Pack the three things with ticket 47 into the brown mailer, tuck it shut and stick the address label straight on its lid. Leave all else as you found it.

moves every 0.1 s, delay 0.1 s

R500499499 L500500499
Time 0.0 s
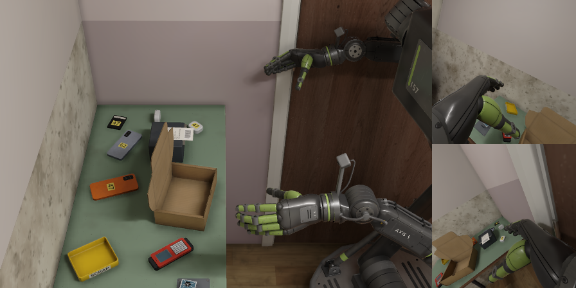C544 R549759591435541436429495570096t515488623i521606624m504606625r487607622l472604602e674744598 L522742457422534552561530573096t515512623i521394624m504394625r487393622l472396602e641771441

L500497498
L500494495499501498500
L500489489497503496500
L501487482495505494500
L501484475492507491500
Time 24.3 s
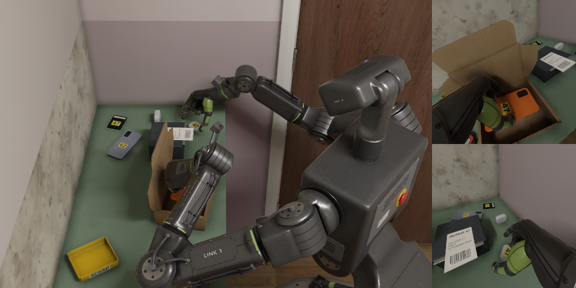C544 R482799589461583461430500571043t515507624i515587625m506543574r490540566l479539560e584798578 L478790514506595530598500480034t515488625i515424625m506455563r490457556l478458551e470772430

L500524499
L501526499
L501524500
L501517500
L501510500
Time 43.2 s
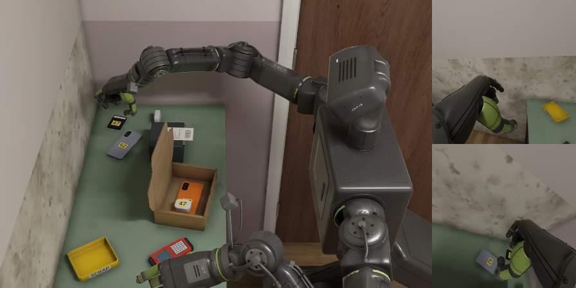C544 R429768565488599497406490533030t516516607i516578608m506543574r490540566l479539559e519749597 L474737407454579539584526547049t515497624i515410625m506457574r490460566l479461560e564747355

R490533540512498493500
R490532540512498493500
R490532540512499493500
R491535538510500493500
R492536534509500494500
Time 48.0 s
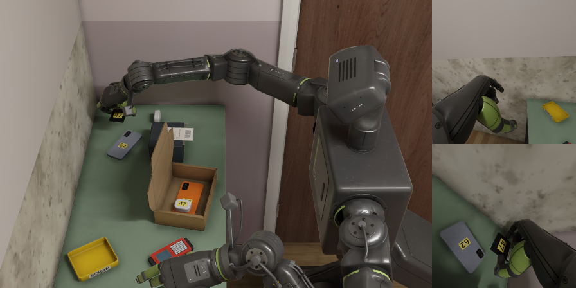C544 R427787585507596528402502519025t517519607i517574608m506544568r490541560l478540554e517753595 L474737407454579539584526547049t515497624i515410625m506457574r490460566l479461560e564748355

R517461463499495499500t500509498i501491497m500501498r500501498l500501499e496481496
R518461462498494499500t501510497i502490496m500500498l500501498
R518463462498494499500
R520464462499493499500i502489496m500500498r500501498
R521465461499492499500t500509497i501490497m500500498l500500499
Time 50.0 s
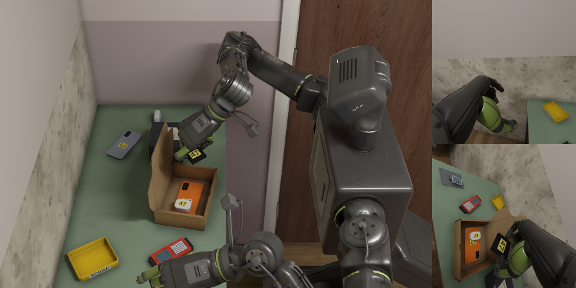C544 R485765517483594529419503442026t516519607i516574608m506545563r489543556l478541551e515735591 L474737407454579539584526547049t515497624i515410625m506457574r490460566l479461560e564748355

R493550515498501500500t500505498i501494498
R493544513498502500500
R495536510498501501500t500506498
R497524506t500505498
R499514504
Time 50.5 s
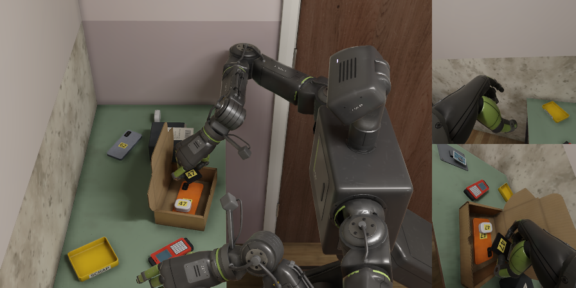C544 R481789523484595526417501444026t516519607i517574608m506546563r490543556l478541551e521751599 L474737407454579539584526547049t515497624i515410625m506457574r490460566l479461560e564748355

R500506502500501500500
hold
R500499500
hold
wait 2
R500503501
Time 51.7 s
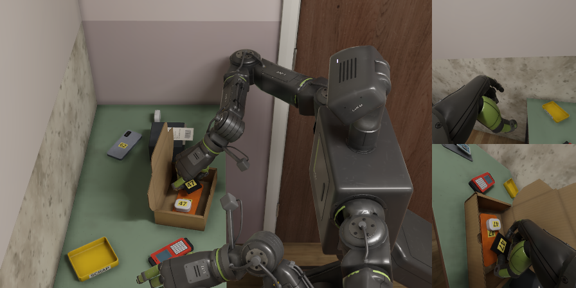C544 R480800523484595527417501444026t516519607i517574608m506546563r490543556l478541551e522757600 L474737407454579539584526547049t515497624i515410625m506457574r490460566l479461560e564748355

R501516500
R501510500
R501504500
hold
hold
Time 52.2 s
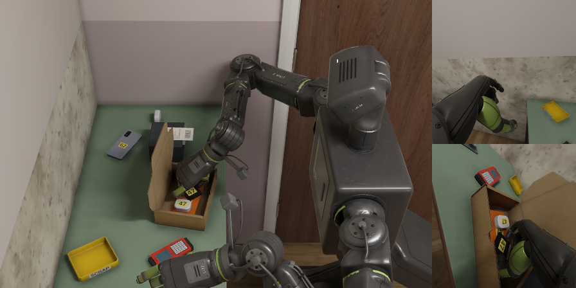C544 R481806523484595527417501444025t516519607i517574608m506545563r490543556l478541551e523761599 L474737407454579539584526547049t515497624i515410625m506457574r490460566l479461560e564748355

hold
hold
R500500501
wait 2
Rt500504499i501496499
R500499501t500501500i500498500
R500498501t500499500i500501500
R500496501t499497501i499503500
Rt499494504i499506502
Rt499495503i499506503m500499505r500498504l501499504
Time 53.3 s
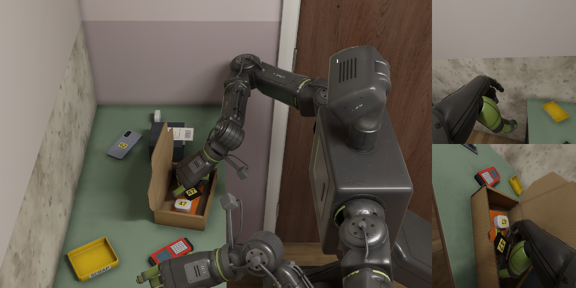C544 R480806523484595526417501444027t516518607i516575608m506545563r490543556l478541551e523761600 L474737407454579539584526547049t515497624i515410625m506457574r490460566l479461560e564748355

Rm500498507r500499503l500499503
Rm500498507r500498507l501498506
R501498501m500500506r500499504l500500503
R501494500m500500505r500500504l500500503
R501488499r500500502l500500502
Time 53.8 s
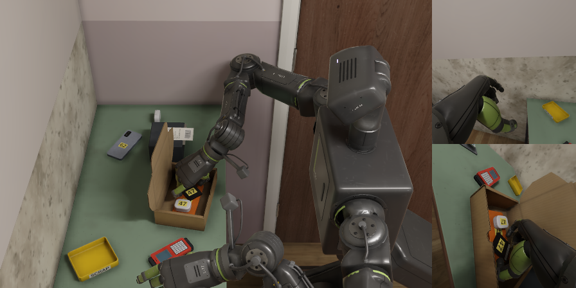C544 R481805523484595526417501444034t515513610i515581611m506543571r490541562l478540556e523761600 L474737407454579539584526547049t515497624i515410625m506457574r490460566l479461560e564748355

R502478496499500500500r500500502
R503469492r500500502l501500501
R507462482497501499500r500500502l501500501e484480486
R512460472496502499500r500499501e477479476
R515462465496502499500r500499501e473480468
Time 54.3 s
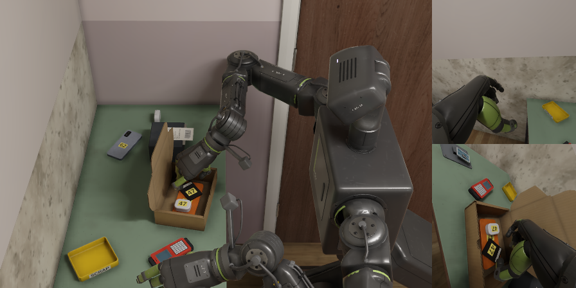C544 R482793519484596524417500445034t515513610i515581611m506543574r490541565l478540559e519755596 L474737407454579539584526547049t515497624i515410625m506457574r490460566l479461560e564748355

R515466461495502499500e473482464
R512465461492502498500e478482465 Le501499501
R506463464490502497500
R495461475486501496500
R483460487483500495500
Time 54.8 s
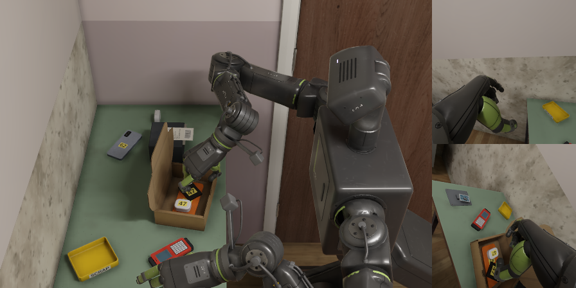C544 R488773498488598513415496448034t515513610i515581611m506543574r490540566l479540559e507745579 L474737407454579539584526547049t515497624i515410625m506457574r490460566l479461560e564748355

R473463500481499494500
R468467509481499494500
R464469515481500494500
R462472517482500494500
R461476520482501495500
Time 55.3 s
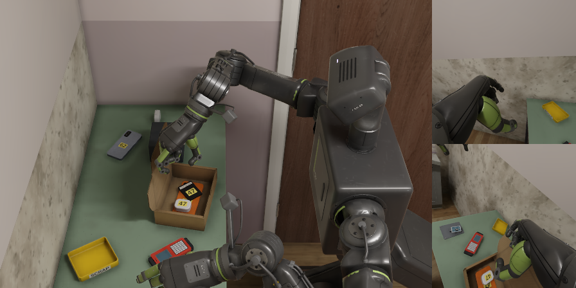C544 R475754496498598480414488450034t515513610i515581611m506543574r490540566l479540559e510747585 L474737407454579539584526547049t515497624i515410625m506457574r490460566l479461560e564748355

R460479523483502495500
R464483523485503495500
R471487520487503495500
R481490514492502497500
R489492509495501499500
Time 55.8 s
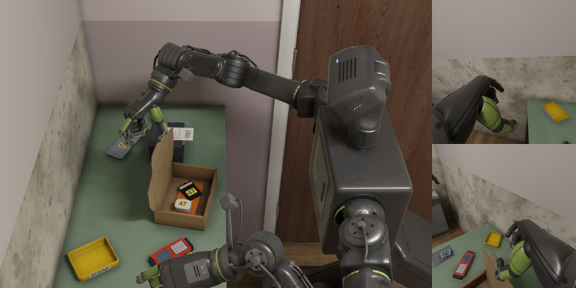C544 R455743506507587452411483457034t515513610i515581611m506543574r490540566l479540559e512752588 L474737407454579539584526547049t515497624i515410625m506457574r490460566l479461560e564748355

R496495504
hold
hold
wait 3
R502498501
hold
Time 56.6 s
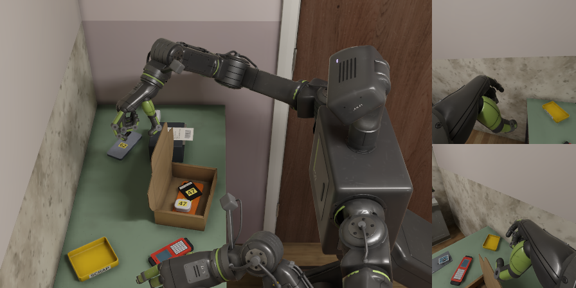C544 R452742508507585448411482458034t515513610i515581611m506543574r490540566l479540559e512752588 L474737407454579539584526547049t515497624i515410625m506457574r490460566l479461560e564748355

hold
hold
B497503497
B489511487
B479523473
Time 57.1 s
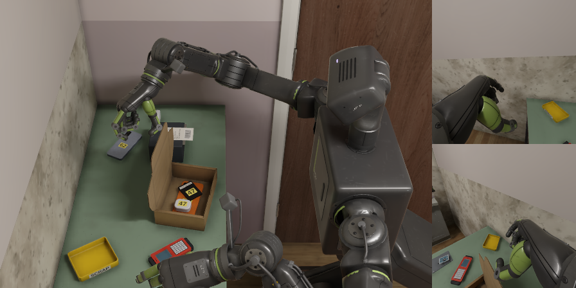C544 R453742509507585448411482459034t515513610i515581611m506543574r490540566l479540559e513752588 L474737407454580540585526546049t515497624i515410625m506457574r490460566l479461560e564748355

B470534461
B465539456
B465539456
B469535460
B477526470
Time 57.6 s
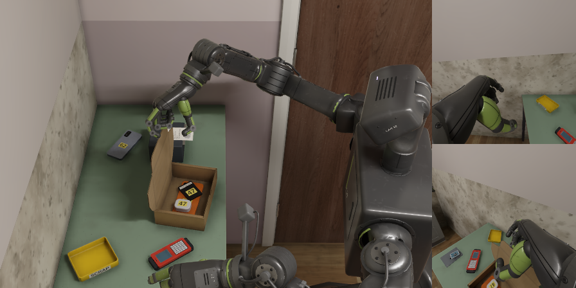C544 R475741508499585448406482472034t515513610i515581611m506543574r490540566l479540559e542752580 L480737405460579546590526534049t515497624i515410625m506457574r490460566l479461560e561747342

B488513484
hold
hold
hold
hold
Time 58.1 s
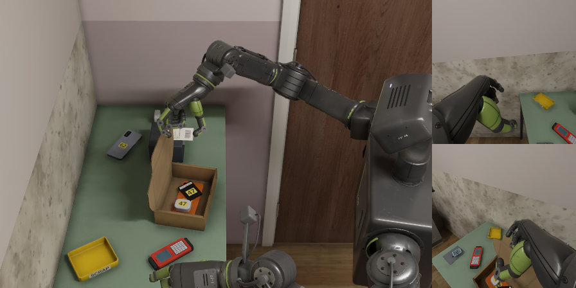C544 R479742510497585447404482477034t515513610i515581611m506543574r490540566l479540559e553752575 L480737406463580547592526529049t515497624i515410625m506457574r490460566l479461560e558748337

hold
hold
hold
hold
hold
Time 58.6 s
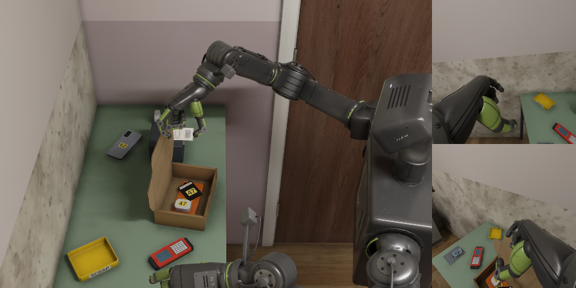C544 R479741509497585448404482476034t515513610i515581611m506543574r490540566l479540559e553752575 L481737405462579548592526530049t515497624i515410625m506457574r490460566l479461560e559748337

hold
Rt500499501i499501502
Rt501495507i499507509
Rt501487513i499516513
Rt499480512i501521510
Rt498482506i501512504
Rt501489501i501507500
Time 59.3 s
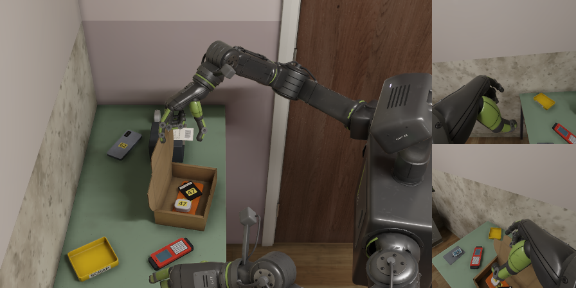C544 R479741509497585448404482476056t516500623i514598624m506543574r490540566l479540559e553752575 L480737405462579548592526530049t515497624i515410625m506457574r490460566l479461560e559748337

Rt500494499
hold
hold
R502499501t500501500i500499500 Lt500499500
R504503502499501500500t500512502i500489502 L500498505t500501500i500499500
R508508503499502500500t500516501i500488501 L498497511499501500500
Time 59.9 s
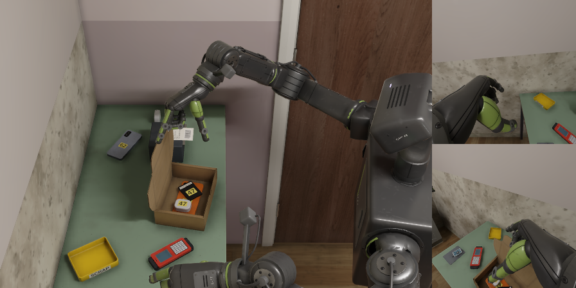C544 R479741509497585448404482476071t515488623i515605624m506543574r490540566l479540559e553752575 L480737405462579548592526530049t515497624i515410625m506457574r490460566l479461560e559748337

R514517506498504499500t500514501i500485501 L495497520i500499500
R519527509497506498500t500511500i500488500 L492498529498502500500
R524537511496508498500t500503500i500496500 L489499539498503500500
R527543512496509498500t500511500i500490500m500500498r500500498l500500499 L487499547498503501500
R527546512498511497500t500504500i500497500m500500501r501500500l500499500 L486499550497503501500
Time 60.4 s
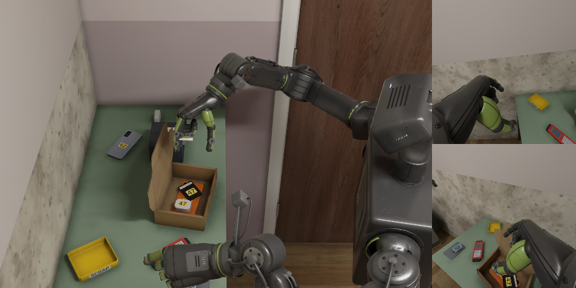C544 R487753512494583445402483486043t515507625i515586625m506543574r490540566l479540559e563760583 L477737417464581547593526526050t515498624i515409625m506457574r490460566l479461560e543750345

R524548511500513496500t500511499i500489499m500500498r500500498l500500499 L486499551497503500500
R518546507500515496500t500497500i500503500m500500501r500500501l501500501 L485500550497504500500
R512543504499516496500 L485501550497504500500e469494540
R507540502498513497500 L485501550497504500500e473492539
R504535500498508498500t500498500e512510502 L486500550498504500500
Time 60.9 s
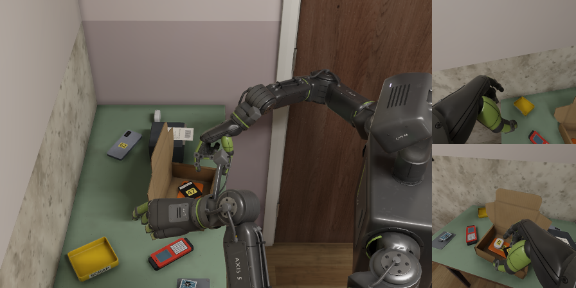C544 R497779517485582445401489512037t515511625i515582625m506543574r490540566l479539559e581769590 L468737444468583545595527518050t515498624i515409625m506457574r490460566l479461560e521750367

R503525499e507507500 L486500551498504500500
R502514500500501500500 L487499550498504500500
R501507500 L488499550497505499500
L489497550497505498500
L490497551497507497500
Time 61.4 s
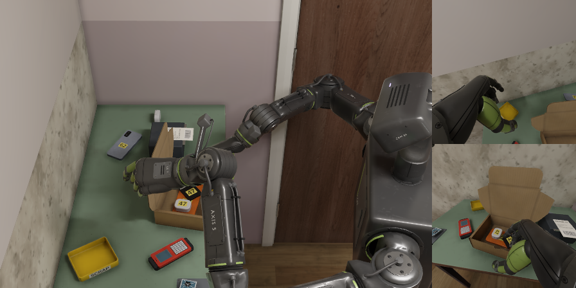C544 R498791517482582445402491519039t515509625i515584626m506543574r490540566l479539560e585773590 L461738472472586542596526509050t515498624i515409625m506457574r490460566l479461560e511745390

R501499499 L491498551497508496500
L492504549496510495500
L492510546495512495500
L492514537496512496500
L494516527497509497500
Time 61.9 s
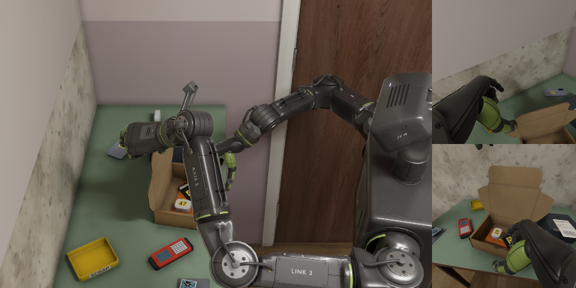C544 R498791517482582445402491519039t515509625i515584626m506543574r490540566l479539560e585773590 L456740499487591538598518491050t515498624i515409625m506457574r490460566l479461560e509740415

L497515514498506498500
L499510505
L500505500
hold
hold
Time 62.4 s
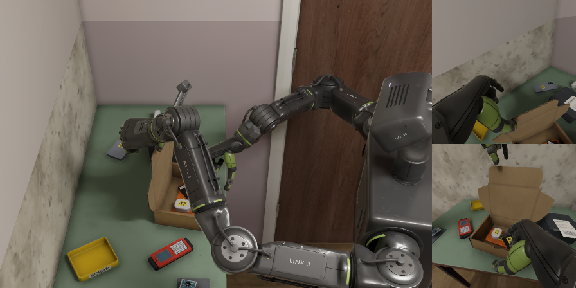C544 R498791517482582445402491519039t515509625i515584626m506543574r490540566l479539560e584773590 L454747508494593536597514481050t515498624i515409625m506457574r490460566l479461560e509741423

hold
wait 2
R500499498 L501499497
R499499498
hold
hold
